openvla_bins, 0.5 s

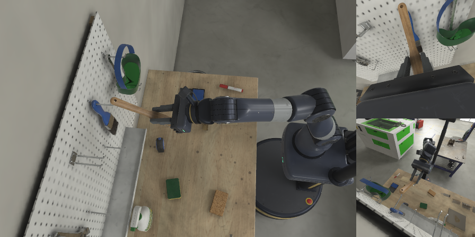R -71 -10 876, -89 6 45, 13 -91 38, 29. Camera 2298, -7 -40 -91

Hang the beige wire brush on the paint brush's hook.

123 132 140 128 128 128 0
